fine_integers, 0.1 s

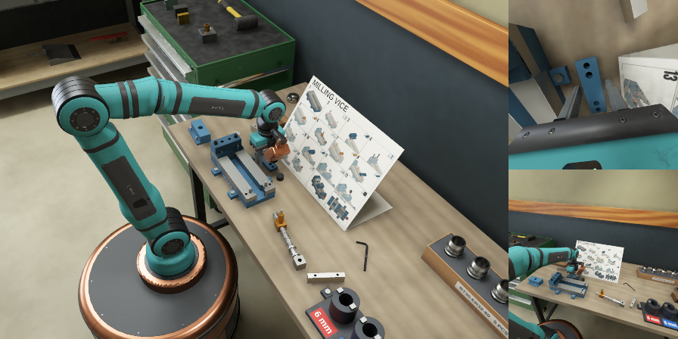R 446 -28 835, -1 0 -100, 100 0 -1, 44. Camera -142 -941 1842, 36 62 -70, 87 -50 1
44571,-2779,83498,-22121,-22172,43,4360

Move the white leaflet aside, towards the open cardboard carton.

44527,-2820,84595,-22121,-22174,43,4360
